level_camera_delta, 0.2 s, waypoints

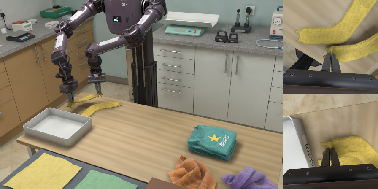R -476 901 1639, 0 100 0, 50 0 86, 3. L -321 899 1733, 0 100 0, -100 0 -8, 3. Base. Camera 985, -2 47 88, 100 5 0

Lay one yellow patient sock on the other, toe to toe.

R520500487500497500501 L518501492500497499501 B500500500
